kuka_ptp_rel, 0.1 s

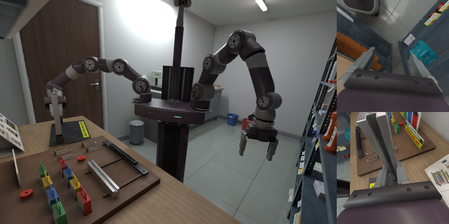R joints 71 50 27 53 -134 -88 -138, 348 -541 158, 55 62 -56, 75 -66 1, 24. L joints 43 21 23 106 0 30 -43, 323 431 125, 0 0 -100, 0 100 0, 94. Torso joints 763. Base. Camera 948 197 438, -94 -21 -28, -24 97 7

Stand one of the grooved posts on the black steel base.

R: PTP_REL {A1 -0.14, A2 0.08, A3 0.16, A4 0.05, A5 0.09, A6 0.28, A7 -0.13}
R: GRIP(0.0)
